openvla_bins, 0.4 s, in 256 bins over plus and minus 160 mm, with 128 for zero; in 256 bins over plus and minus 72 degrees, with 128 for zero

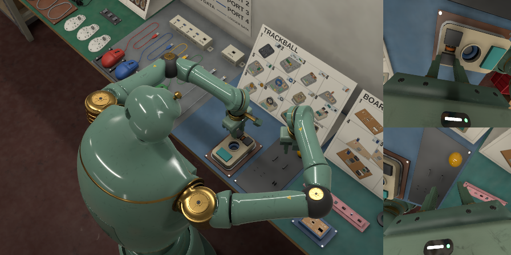R 359 80 1609, 10 53 84, 99 4 -15, 48. L 174 16 1742, 10 53 84, -72 62 -31, 31. Base. Camera 1551, -9 -53 -84

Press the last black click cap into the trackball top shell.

128 128 128 128 128 128 111 128 128 128 128 128 128 106 128 128 128
